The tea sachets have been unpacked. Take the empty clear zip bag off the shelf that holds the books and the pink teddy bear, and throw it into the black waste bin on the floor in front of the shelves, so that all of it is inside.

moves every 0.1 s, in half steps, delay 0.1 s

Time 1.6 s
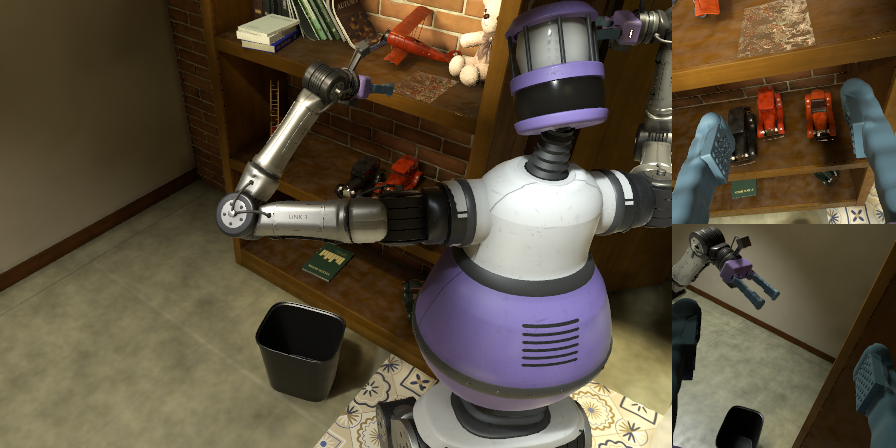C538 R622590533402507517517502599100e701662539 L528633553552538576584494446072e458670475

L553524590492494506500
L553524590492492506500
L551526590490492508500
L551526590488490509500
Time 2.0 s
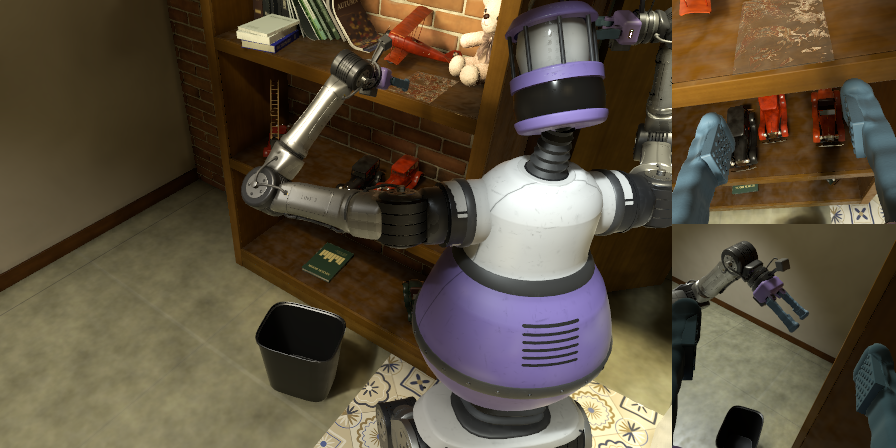C538 R623590533402507517517502599100e701661539 L540640574547547575586495449072e469669496

L554526588488490509500
L554528588488490509500
L550528587488488509500
L550530589485488511500
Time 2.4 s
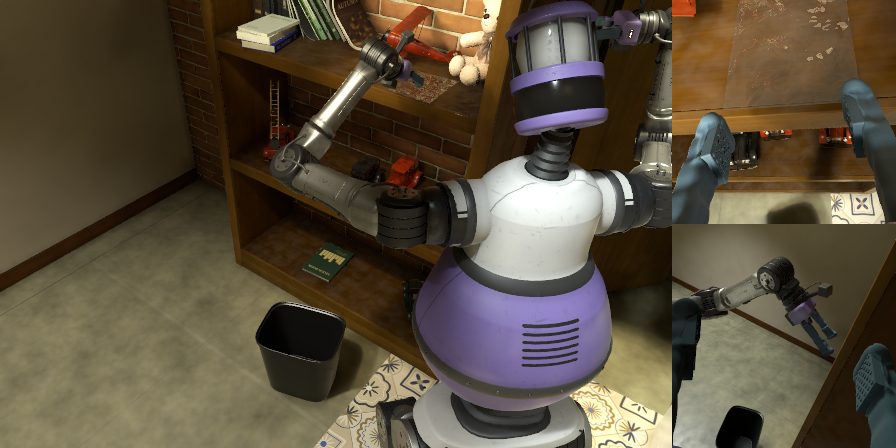C538 R623590533402507517517502599100e701661539 L552646594538558572590497456072e484665513

L548530587483490513500
L540528577483490511500
L532526567484490509500
L521522552486492509500
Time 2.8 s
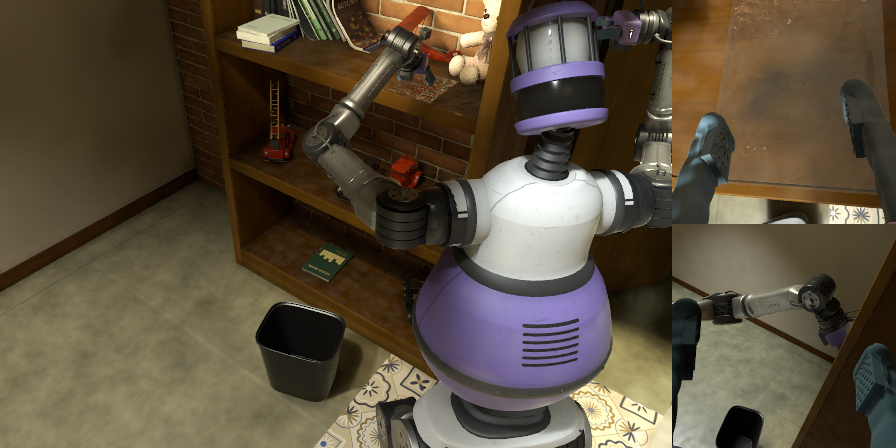C538 R623590533402507517517502599100e701661539 L561653611528571565593499462072e502657524

L514514536490494508500
L504506517
L499500506
hold
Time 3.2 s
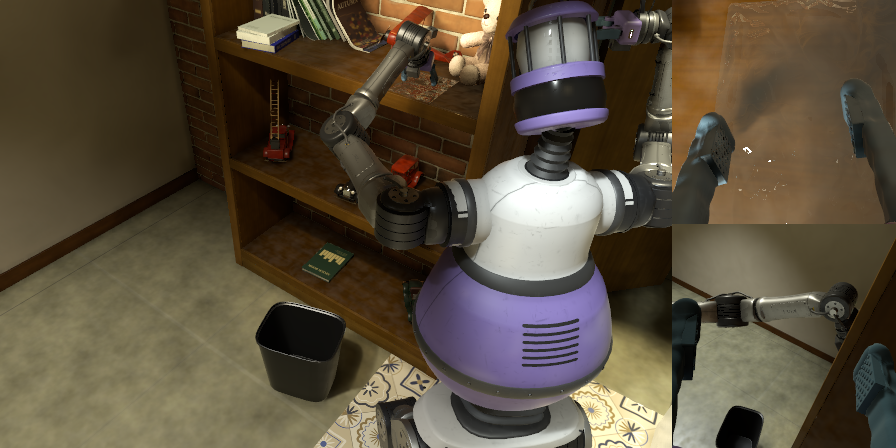C538 R623590533402507517517502599100e701662539 L563655616524574562593500464072e508654526

hold
L500500500
L500504498
L501506496
L501506496
